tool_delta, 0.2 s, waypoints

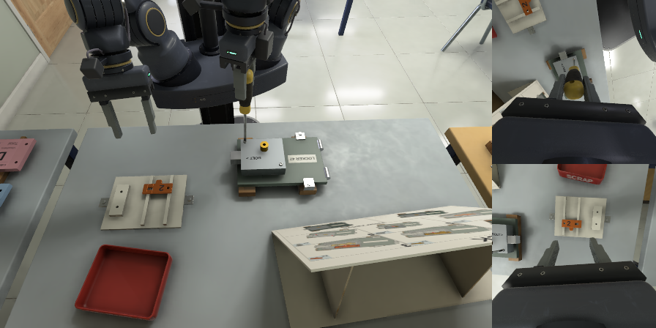R -238 420 390, 6 93 -37, -99 0 -17, 60. L -8 350 436, -2 100 1, 36 0 93, 33. Base. Camera 582, -1 82 58, 100 2 0

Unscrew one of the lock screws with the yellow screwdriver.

R500500500 L501502503502500436490 B500500500
